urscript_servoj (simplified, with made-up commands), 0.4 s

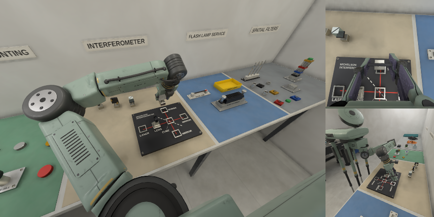R joints -34 106 74 122 -82 -95 89, 680 -193 115, 50 1 -87, 4 -100 1, 47. Torso joints 613. Base. Camera 232 -29 493, 67 -25 -70, -35 -94 0
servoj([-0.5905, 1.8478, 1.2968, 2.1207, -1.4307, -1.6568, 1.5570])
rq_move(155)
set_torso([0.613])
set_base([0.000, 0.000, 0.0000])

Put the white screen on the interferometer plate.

servoj([-0.5774, 1.8226, 1.3476, 2.1791, -1.3939, -1.6325, 1.5132])
rq_move(175)
set_base([0.000, 0.000, -0.0001])
